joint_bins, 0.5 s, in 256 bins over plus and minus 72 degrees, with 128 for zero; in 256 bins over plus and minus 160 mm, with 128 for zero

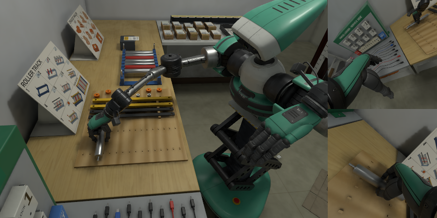R joints 99 15 -85 49 52 -68 60, 762 -128 25, 0 1 -100, 94 -33 0, 17, tips 15 22 124, 15 64 126, 7 43 74, -10 40 66, -21 39 59. L joints 131 88 -71 118 99 -96 23, 419 344 302, 0 0 -100, -99 17 0, 96, tips 15 12 123, 21 -106 124, 4 -106 125, -13 -107 122, -28 -104 102. Torso joints 149. Base. Camera 827 559 710, -36 -70 -62, -90 43 4

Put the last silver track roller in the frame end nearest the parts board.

131 129 126 129 131 127 128 1 129 147 122 131 114 121 128 127 125 128 128 125 128 129 125 128 128 128 128 128 128 128 255 128 128 128 128 128 128 128 128 128 128 128 128 128 128 128 128 128 128 128
